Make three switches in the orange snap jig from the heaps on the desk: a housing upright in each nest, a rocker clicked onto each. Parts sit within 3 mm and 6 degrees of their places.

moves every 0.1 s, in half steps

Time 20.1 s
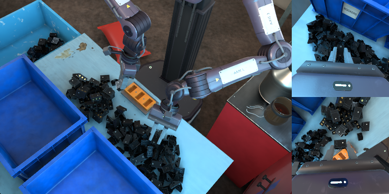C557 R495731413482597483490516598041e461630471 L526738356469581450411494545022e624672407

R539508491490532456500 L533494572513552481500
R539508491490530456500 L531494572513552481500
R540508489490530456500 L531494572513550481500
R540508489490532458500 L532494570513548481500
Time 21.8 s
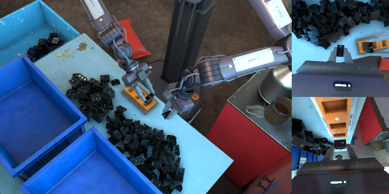C557 R521741405549571450571500570041e448666500 L538736381469594484454500589022e633661404

R499512504500502500500
R497524505
R497524505
R497518503
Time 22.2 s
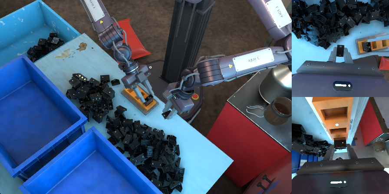C557 R521745405549571450572500570041e449668500 L538736381469594484454500589022e633661404

R501516504
R501516504
R499514504
R500512502
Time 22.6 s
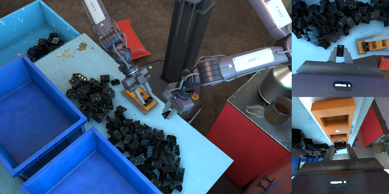C557 R521749405549571449572500570041e451669500 L538736381469594484454500589022e633661404

R501506502
R499506504
hold
hold
R499506504502502500511
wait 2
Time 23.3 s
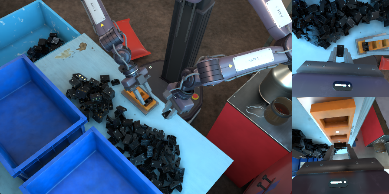C557 R521749405549571449572500569041e451670500 L538736381469594484454500589022e633661404

hold
hold
hold
hold
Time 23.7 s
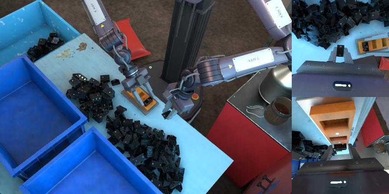C557 R521750405549571449572500569052e451670500 L538736381469594484454500589022e633661404

hold
R500498502
R500494502
R494474507500498502500
R482454514500494506500
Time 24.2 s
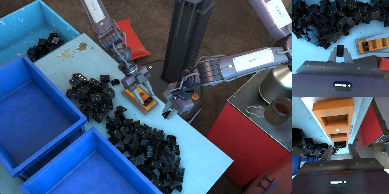C557 R520746406548572450571501570052e450669500 L538736381469594484454500589022e633661404

R462452519499484518500e470448497
R445460523500472533500
R436472525500464541500
R433480526499462543500
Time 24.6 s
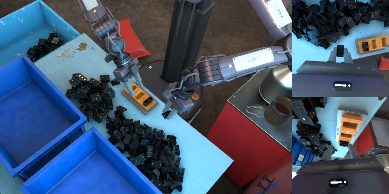C557 R509739410540581458556515582052e444656499 L538736381470594484454500589022e633661405

R433484526499462545500
R432488524499464545500
R434488525499464543500
R432488524501462546500e496448484
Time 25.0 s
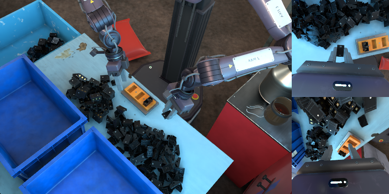C557 R492736416519592467518530594052e441645497 L538736381469594484454500589022e633661405

R432490524501462546500e498448485
R434490525499464543500
R434492525499464543500
R433494526499464545500
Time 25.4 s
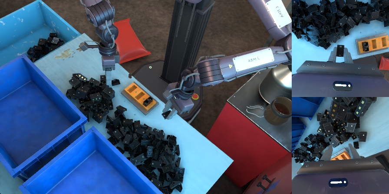C557 R477734421496595468480530593052e440635496 L538736381469594484454500589022e633661405

R434494525499464545500
R432494524499464545500
R432496524499464543500e495474505
R434498525499464543500
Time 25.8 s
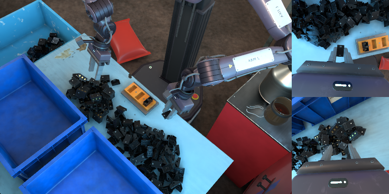C557 R462733426474589463446518582052e439629497 L538736381469594484454500589022e633661405

R436500523497464543500e490496524
R439504520498468539500e483516535
R451512512499478529500e483528533
R468516504500486516500e490526522
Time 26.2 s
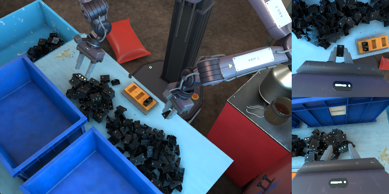C557 R451735429461581456427502569052e436631504 L538736381469594484454500589022e633661404

R485510500e498516510
R496500499500498502500
R502498500
hold
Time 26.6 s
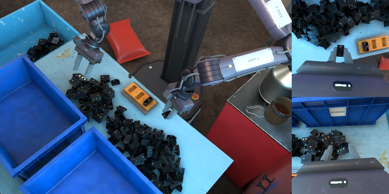C557 R449736428460580455426501567052e435632506 L538736381469594484454500589022e633661404

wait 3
R501500502
hold
hold
R501498502
hold
R497504497498500500500
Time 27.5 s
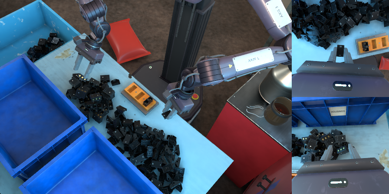C557 R450736428460580455426501567052e436632505 L538736381470594484454500589022e633661404

R490516489496500501500e500526506
R486524488e500532506
R486522490
R488518489
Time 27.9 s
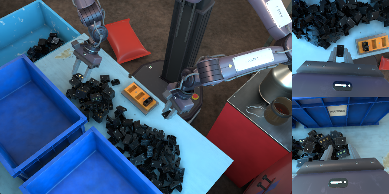C557 R447740426460579454426502567052e436637506 L538736381469594484454500589022e633661405

R490518491
R493512494
hold
R500500502
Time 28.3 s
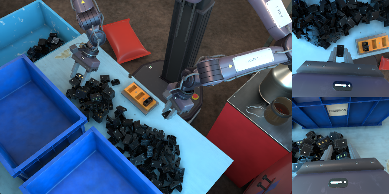C557 R445744424460579454426502567052e436638504 L538736381469594484454500589022e633661405

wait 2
R501498502500500500460
R501498502500500500460
R500498502500500500460
hold
R500500502500500500460
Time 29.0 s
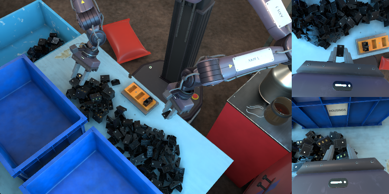C557 R445744424460579454426502567041e436638504 L538736381470594484454500589022e633661405

R500500502500500500490
R501498502500500500490
R501498502500500500490
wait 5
R503476505
